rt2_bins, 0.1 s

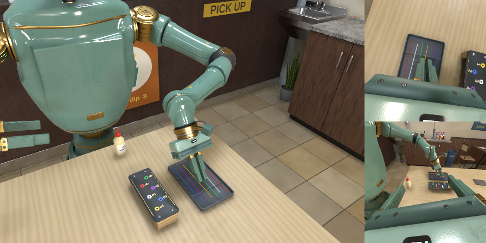R 457 -169 242, -6 96 -26, 95 13 27, 110. L 582 192 42, 55 5 -83, 7 -100 -2, 6. Camera 1029 -121 607, -72 40 -57, 48 88 1

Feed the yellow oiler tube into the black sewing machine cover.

0 128 128 128 128 128 128 0 128 128 122 128 128 128 236
